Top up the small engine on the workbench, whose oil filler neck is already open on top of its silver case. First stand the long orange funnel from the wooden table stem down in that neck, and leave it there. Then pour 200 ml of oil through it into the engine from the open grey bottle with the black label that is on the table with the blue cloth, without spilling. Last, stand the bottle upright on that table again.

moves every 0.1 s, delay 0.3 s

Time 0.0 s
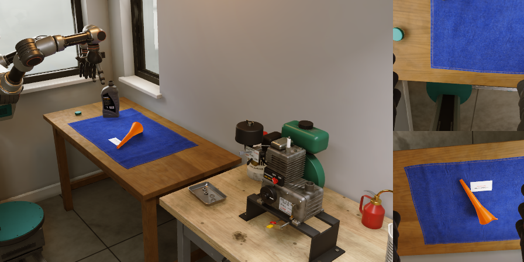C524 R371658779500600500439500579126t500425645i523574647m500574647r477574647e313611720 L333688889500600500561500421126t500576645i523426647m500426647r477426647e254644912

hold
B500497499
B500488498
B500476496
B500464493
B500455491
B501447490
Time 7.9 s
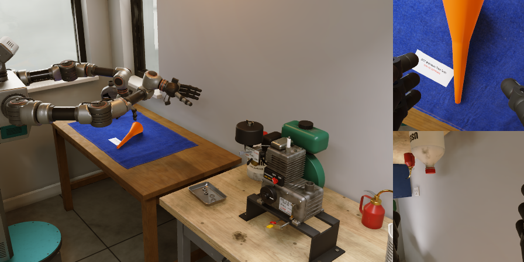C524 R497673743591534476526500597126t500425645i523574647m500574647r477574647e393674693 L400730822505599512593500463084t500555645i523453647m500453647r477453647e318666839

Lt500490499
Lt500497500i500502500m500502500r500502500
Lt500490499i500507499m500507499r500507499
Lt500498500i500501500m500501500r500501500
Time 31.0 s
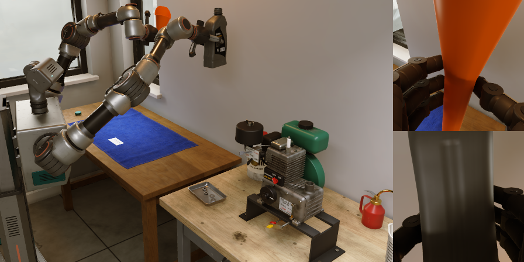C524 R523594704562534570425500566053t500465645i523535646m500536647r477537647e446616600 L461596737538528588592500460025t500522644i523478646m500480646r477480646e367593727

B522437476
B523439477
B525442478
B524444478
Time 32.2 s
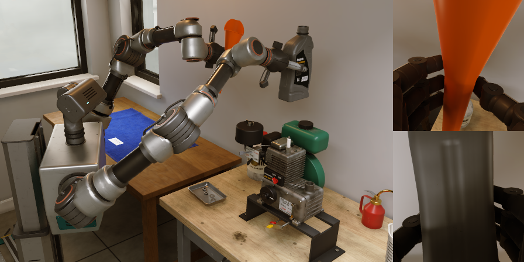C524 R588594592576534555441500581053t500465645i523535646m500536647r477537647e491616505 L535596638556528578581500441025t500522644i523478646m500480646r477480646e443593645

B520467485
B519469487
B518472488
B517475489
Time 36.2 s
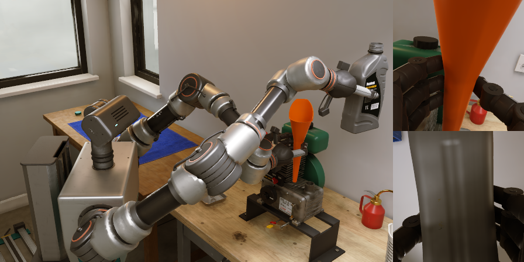C524 R618594531582534545452500588053t500465645i523535646m500536647r477537647e510616459 L584650563572498569569493428025t500522644i523478646m500480646r477480646e501611584

L505498501
L512497502
L519497503500500499500r500512497
L524498503
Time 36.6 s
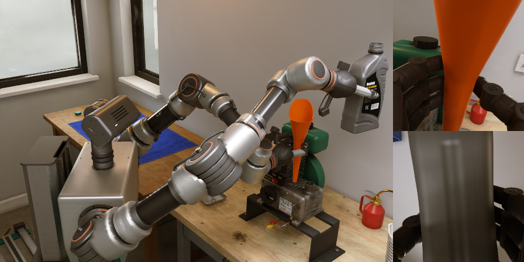C524 R618594531582534545452500588053t500465645i523535646m500536647r477537647e510616459 L584650563572498569569493428025t500522644i523478646m500480646r477480646e501611584

L523501502
L518505502
L509509501
L502513500
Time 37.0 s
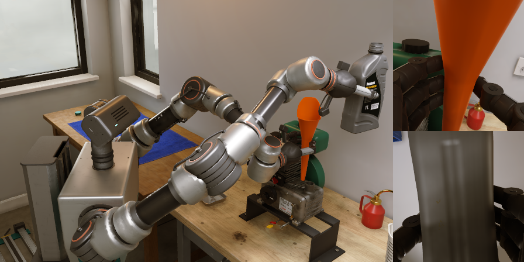C524 R618594531582535545452501588053t500465645i523535646m500536647r477537647e510616459 L593649564572497569569492428025t500522644i523478646m500480646r477480646e504615583

L499515500
L499517500
L499521500
Rt500526493m500483496r500485497 L499523500
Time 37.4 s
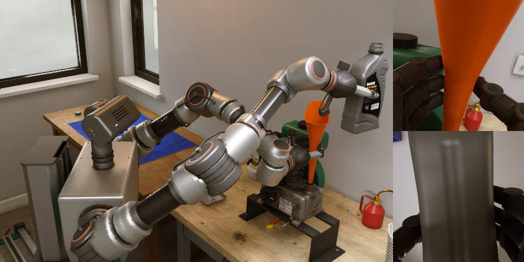C524 R618594531582535545452501588053t500465645i523535646m500536647r477537647e510616459 L598653565572497569569492428025t500522644i523478646m500480646r477480646e507619582

L499524500
L499522500
L499518500
L499512500t500483494i500511496m500510496r500510496
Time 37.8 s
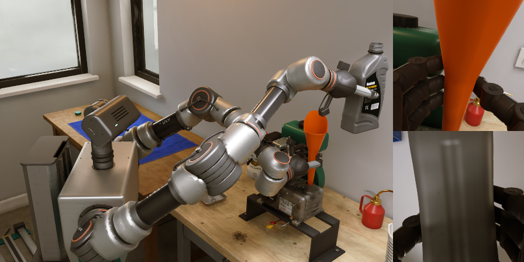C524 R618594531582535545452500588052t500465645i523535646m500535646r477537646e510616459 L598664565572497569569492428025t500522644i523478646m500480646r477480646e511624581

L499506500t500494498i500504499m500504499r500503499
Lt500501500i500499500m500499500r500499500
Lt500501500i500499500m500499500r500499500
Lt500501500i500498500m500498500r500498500
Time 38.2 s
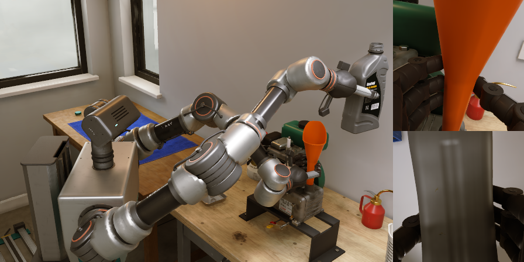C524 R618594531582535545452500588052t500465645i523535646m500535646r477536646e510616459 L598671565572497569569492428025t500523645i523478646m500480646r477480646e513627580

Lt500501500i500498500m500498500r500498500
Lt500505500i500494500m500494500r500493500
Lt500511499i500489500m500489500r500489500
Lt500510500i500491500
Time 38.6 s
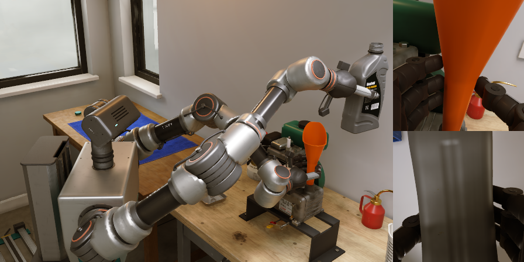C524 R618594531582535545452500588052t500465645i523535646m500535646r477536646e510616459 L598671565572497569569492428030t500525645i523476646m500478646r477478646e513627580

Lt500506500i500495500
hold
hold
R499500500 L499500499
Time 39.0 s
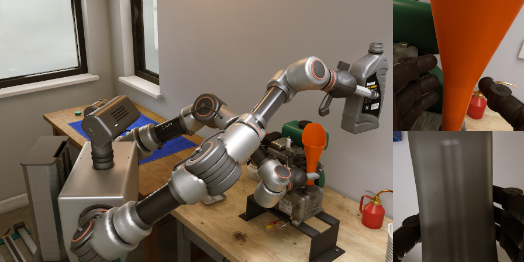C524 R618594531582534545452500588052t500465645i523535646m500535646r477536646e510616459 L598671565572497569569492428046t500533645i523467646m500469646r477469646e513627580

R499508501499499499500 L494500495
R500519501497497497500 L488500489e496496490
R501530502495495496500 L482499482
R501539502494494495500 L476499477
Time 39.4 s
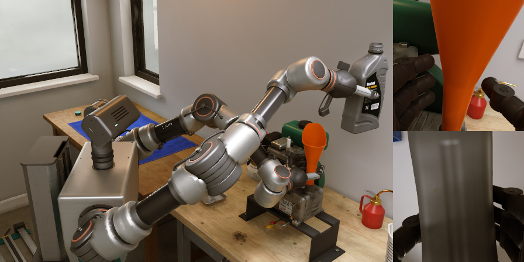C524 R618595531582535545452501588052t500465645i523535646m500535646r477536646e511616459 L598671565572497569569492428051t500535645i523466646m500466646r477466646e513628580

R501545503494494495500e507517477 L473497478500501500500
R501545504494493494500e507517480 L472494481501503499500
R501543505494493494500e508519483 L468487487502507499500
R501543504494494495500e509520487 L465480494503511498500
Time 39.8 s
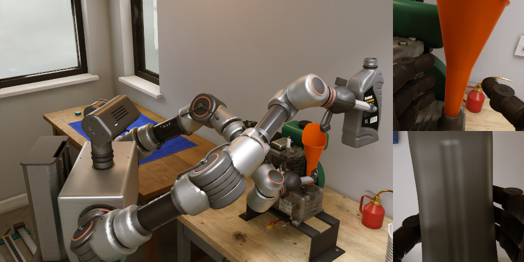C524 R619608532581533548447509584052t500465645i523535646m500535646r477536646e513621451 L590671558572497569569492428051t500535645i523466646m500466646r477466646e510625575

R501543504493494495500e509522488 L465476501504514498500
R501543505493493495500e509523490 L466474505504516498500
R502544504494493495500e509525490 L468473506504516498500
R502544504494493494500e509526492 L470474506504515498500
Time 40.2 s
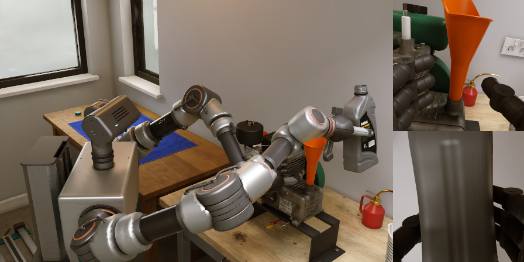C524 R620629534579532552440522577052t500465645i523535646m500535646r477536646e517630443 L577666551580494560560493420051t500535645i523466646m500466646r477466646e504616575

R501541504492494493500e509527494 L475479505503512498500
R501536503491495492500e508526496 L482485503502508499500
R500523503490496490500 L490492501501504499500
R499509503490498489500
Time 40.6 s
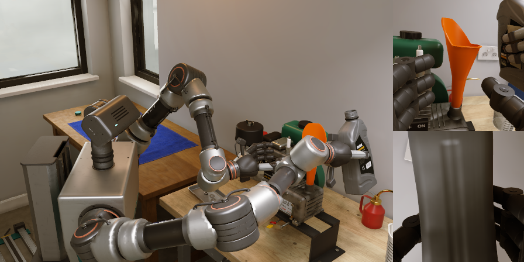C524 R621649537576531557435534568052t500465645i523535646m500535646r477536646e521641439 L563654553592488538538497408051t500535645i523466646m500466646r477466646e491602586

R497497502490499488500
R496492502489499488500
R496488502489500488500
R496487503489500488500
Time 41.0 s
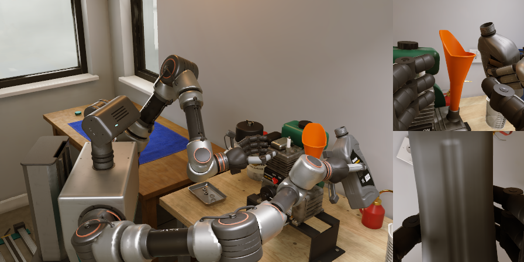C524 R622660538577529557438553557052t500465645i523535646m500535646r477536646e524650438 L558650554594486530530499405051t500535645i523466646m500466646r477466646e486598591

R496486503489500488500
R497485502490500488500
R497487501492500490500
R498490500494500493500
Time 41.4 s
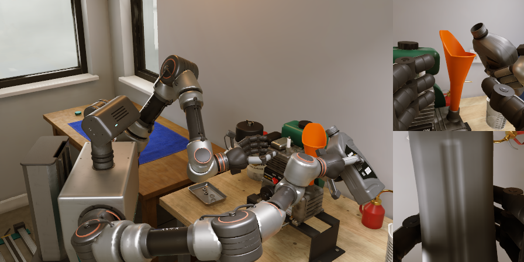C524 R620657539581524553449572546052t500465645i523535646m500535646r477536646e523648439 L558650554594486530530499405051t500535645i523466646m500466646r477466646e486598591

R498494501497500496500
hold
R499498500
hold
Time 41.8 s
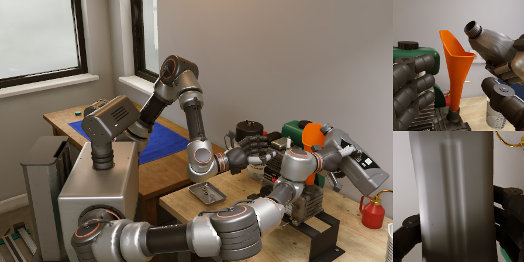C524 R620652540584519550460584536052t500465645i523535646m500535646r477536646e523646440 L558650554594486530531499405051t500535645i523466646m500466646r477466646e486598591

hold
hold
R498498500499500499500
R498497500
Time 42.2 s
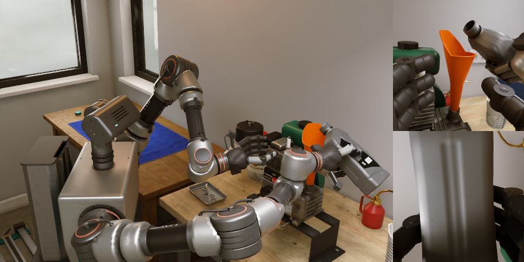C524 R620651540584518550460584536052t500465645i523535646m500535646r477536646e523646440 L558650554594486530530499405051t500535645i523466646m500466646r477466646e486598591

R498497500
hold
hold
hold
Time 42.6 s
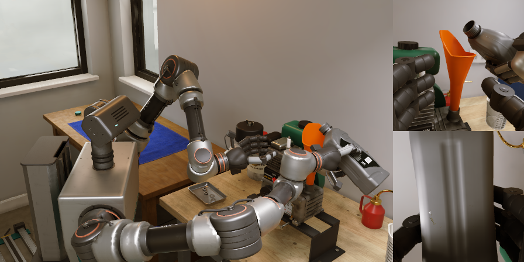C524 R619651540585518550461585535052t500465645i523535646m500535646r477536646e523645440 L558650554594486530530499405051t500535645i523466646m500466646r477466646e486598591

R502496498498500497500
R505494496496500494500
R504493497495500493500
R502494498495500494500
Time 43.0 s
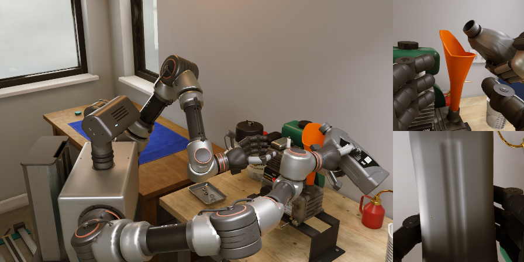C524 R619651540585518550461585535052t500465645i523535646m500535646r477536646e523645440 L558650554594486530531499405051t500535645i523466646m500466646r477466646e486598591

R501494498495501494500
R500494498495501494500
R500494499495500494500
R500494499494500493500
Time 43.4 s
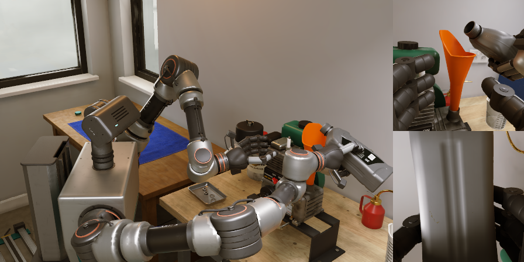C524 R622649538586515549468590530052t500465645i523536646m500535646r477536646e523646440 L558650554594486530530499405051t500535645i523466646m500466646r477466646e486598591

R500494499494500494500
R500494499495500494500
R499495500
hold
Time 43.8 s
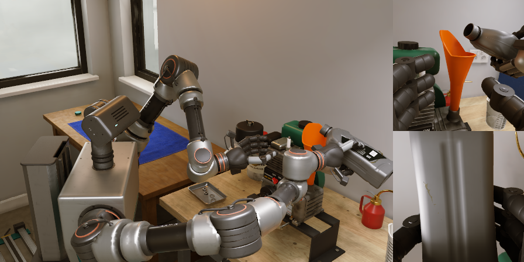C524 R622647538587511547476594522052t500465645i523536646m500536646r477536646e523645440 L558650554594486530531499405051t500535645i523466646m500466646r477466646e486598591

hold
hold
hold
hold
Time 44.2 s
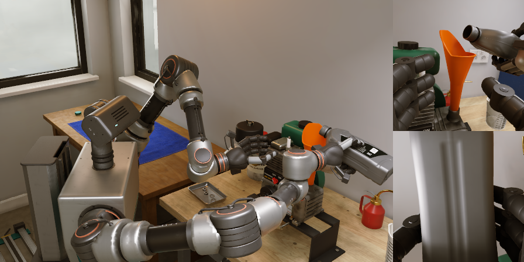C524 R622646538588509547481596518052t500465645i523536646m500536646r477536646e523645440 L558650554594486530531499405051t500535645i523466646m500466646r477466646e486598591

hold
R499497499499500498500
R499496499498500498500
R499496499498500498500
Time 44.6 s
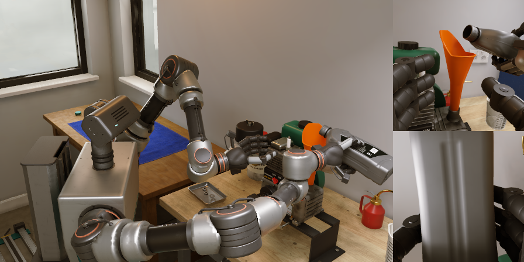C524 R622646538588509547480596519052t500465645i523536646m500536646r477536646e523645440 L558650554594486530531499405051t500535645i523466646m500466646r477466646e486598591

R499497500498500497500
R500497500498500497500
R500496500498500497500
hold
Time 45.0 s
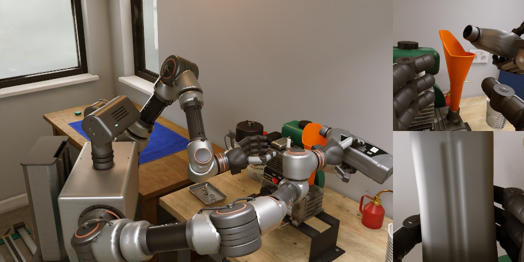C524 R622645537588508547483597516052t500465645i523536646m500536646r477537646e523645440 L558650554594486530530499405051t500535645i523466646m500466646r477466646e486598591

hold
hold
hold
hold
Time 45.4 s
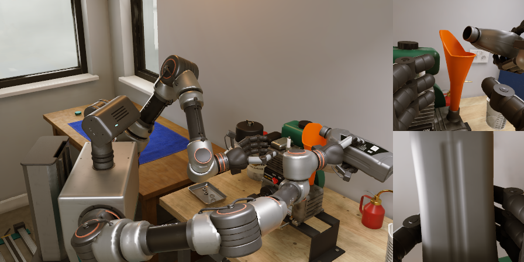C524 R623645537588507547485598514052t500465645i523536646m500536646r477537646e523645440 L558650554594486530531499405051t500535645i523466646m500466646r477466646e486598591

R499498500499500499500
R499497500498500498500
R499496500498500497500
R499496500498500497500
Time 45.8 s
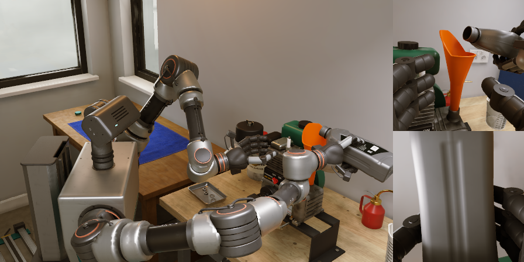C524 R623645537588507547485598514052t500465645i523536646m500536646r477537646e523645440 L558650554594486530531499405051t500535645i523466646m500466646r477466646e486598591

R499496500498500498500
R498496500498500498500
hold
Rt500528491m500484497
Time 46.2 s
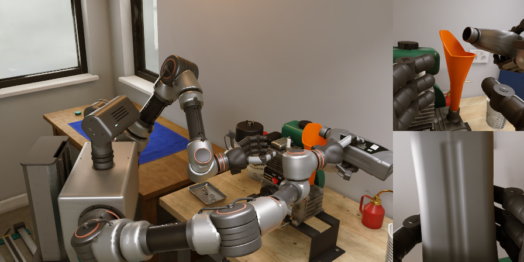C524 R623644537588505546488599512052t500465645i523536646m500536646r477537646e523645440 L558650554594486530531499405051t500535645i523466646m500466646r477466646e486598591

hold
hold
hold
hold
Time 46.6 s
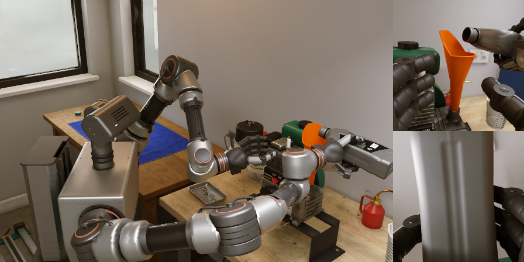C524 R622643537588505546489599510052t500466645i523536647m500536646r477537646e523644440 L558650554594486530530499405051t500535645i523466646m500466646r477466646e486598591

R499497500499500498500
R499496500498500497500
hold
R499497500498500498500
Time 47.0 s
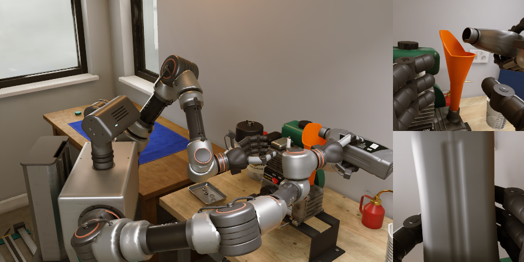C524 R622643537588505546489599510052t500466644i523536647m500536646r477537646e523644440 L558650554594486530531499405051t500535645i523466646m500466646r477466646e486598591

R499496500498500497500
R499496500
R499497500499500499500
hold
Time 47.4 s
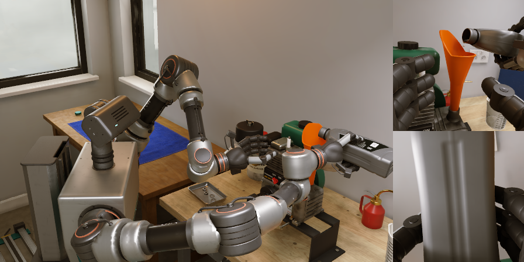C524 R623643537589504546492599508052t500466644i523536647m500536646r477537646e523644441 L558650554594486530530499405051t500535645i523466646m500466646r477466646e486598591

hold
hold
hold
hold
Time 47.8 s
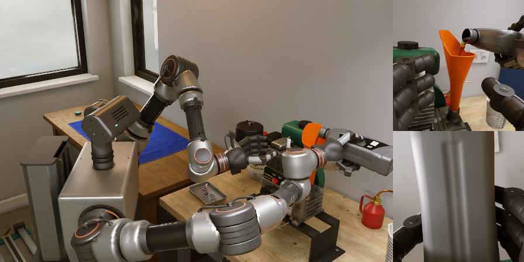C524 R623642537589503546494600506052t500466644i523536647m500536646r477537646e523644441 L558650554594486530531499405051t500535645i523466646m500466646r477466646e486598591

hold
R499498500499500499500
R499497500499500498500
R499497500499500498500
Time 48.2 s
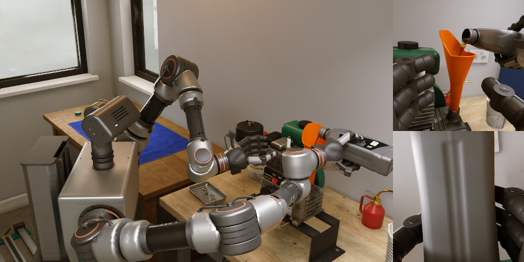C524 R623642537589503546493600506052t500466644i523536647m500536646r477537646e523644441 L558650554594486530530499405051t500535645i523466646m500466646r477466646e486598591

R499497500499500498500
R499497500499500498500
R499497500
R499498500499500499500
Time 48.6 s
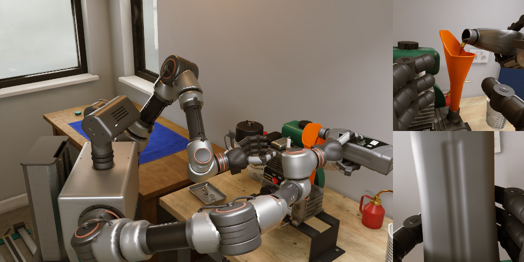C524 R623642537589502546495600505052t500466644i523536647m500536646r477537646e523644441 L558650554594486530530499405051t500535645i523466646m500466646r477466646e486598591

R499498500
hold
hold
hold
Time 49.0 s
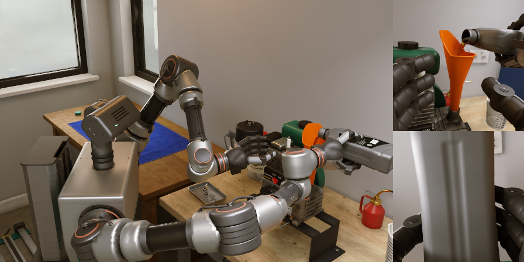C524 R622641537589501546497600503052t500466644i523536647m500536646r477537646e523644441 L558650554594486530531499405051t500535645i523466646m500466646r477466646e486598591

hold
hold
hold
R499498500
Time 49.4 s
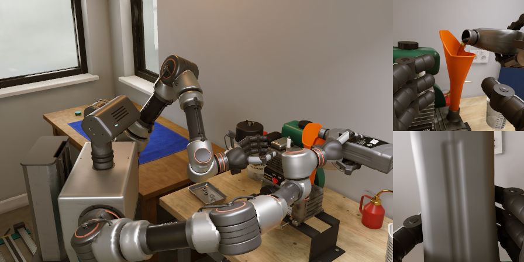C524 R623641537589501546497600503052t500466644i523536647m500536646r477537646e523644441 L558650554594486530531499405051t500535645i523466646m500466646r477466646e486598591

R499498500500500499500
hold
R499498500499500499500
hold
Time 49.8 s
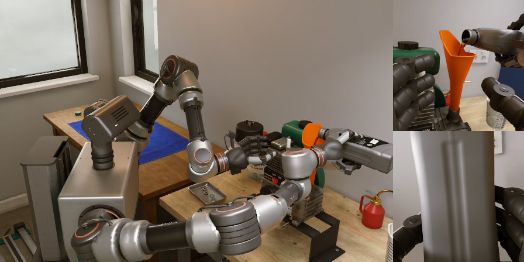C524 R622641537589501546497600503052t500466644i523536647m500536646r477537646e523644441 L558650554594486530531499405051t500535645i523466646m500466646r477466646e486598591

hold
R499498500
hold
hold
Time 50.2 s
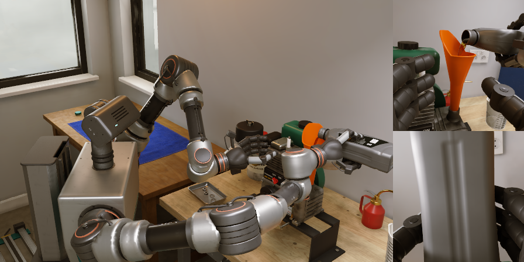C524 R622641537589501546498600502052t500466644i523536647m500536646r477537646e523644441 L558650554594486530531499405051t500535645i523466646m500466646r477466646e486598591

hold
hold
hold
R499498500500500499500
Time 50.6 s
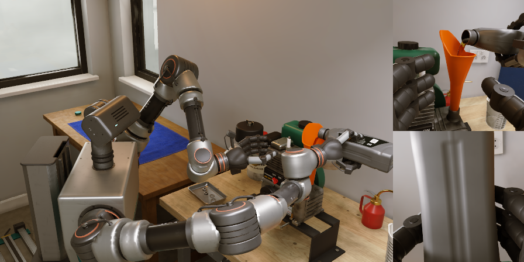C524 R622641537589501546498600502052t500466644i523536647m500536646r477537646e523644441 L558650554594486530530499405051t500535645i523466646m500466646r477466646e486598591

R499498500499500499500
R499498500499500499500
R499498500
R500501499503500503500
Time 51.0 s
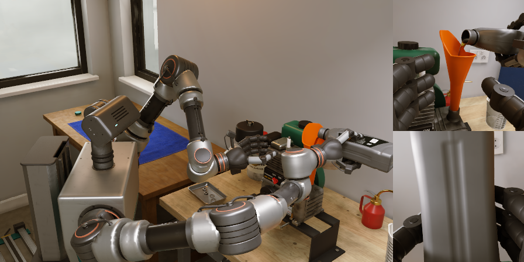C524 R622641537589501546498600502052t500466644i523536647m500536646r477537646e523644441 L558650554594486530531499405051t500535645i523466646m500466646r477466646e486598591

R500506499507500507500
R499509500509500509500
R499510500510500511500
R498510501511500512500
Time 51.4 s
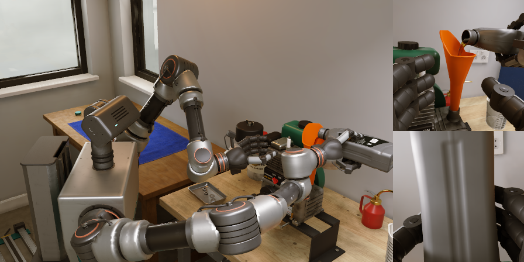C524 R622641537589501546497600503052t500466644i523536647m500536646r477537646e522644441 L558650554594486530531499405051t500535645i523466646m500466646r477466646e486598591

R497509502511500512500
R496508503511500512500
R495508504511500511500
R495507503508500509500
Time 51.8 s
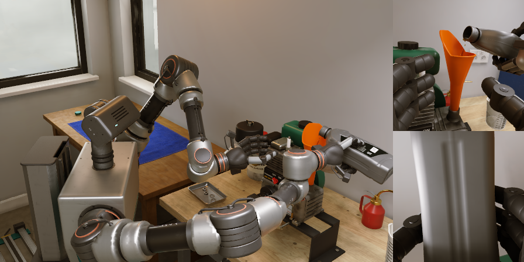C524 R622646537588509547480596519052t500466644i523536647m500536646r477537646e523645440 L558650554594486530530499405051t500535645i523466646m500466646r477466646e486598591

R497505502506500506500
R498502501
R499500500500500500500
R499498500
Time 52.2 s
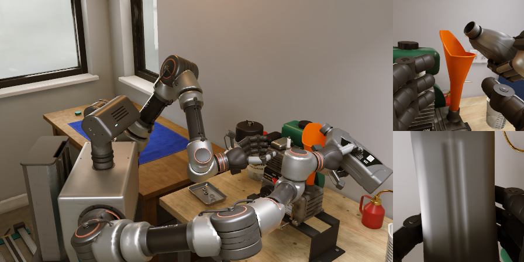C524 R621651539585517549464587534052t500466644i523536647m500536646r477537646e523646440 L558650554594486530531499405051t500535645i523466646m500466646r477466646e486598591

hold
hold
hold
hold
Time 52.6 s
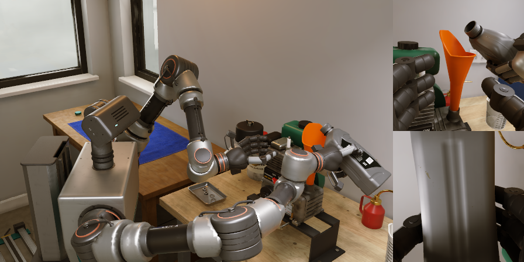C524 R620651539585518550461585536052t500466644i523536647m500536646r477537646e523647440 L558650554594486530530499405051t500535645i523466646m500466646r477466646e486598591

hold
hold
hold
hold
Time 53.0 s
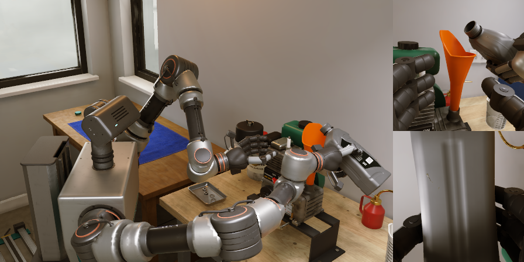C524 R620651539585518550461585536052t500466644i523536647m500536646r477537646e523647440 L558650554594486530530499405051t500535645i523466646m500466646r477466646e486598591

hold
hold
hold
hold
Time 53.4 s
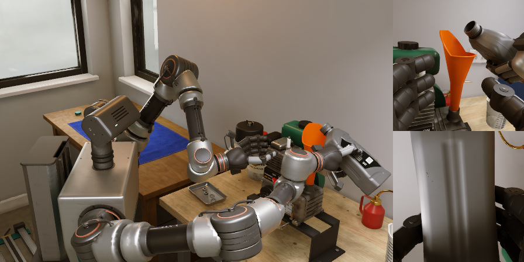C524 R620651539585518550461585536052t500466644i523536647m500536646r477537646e523647440 L558650554594486530530499405051t500535645i523466646m500466646r477466646e486598591

hold
hold
hold
hold
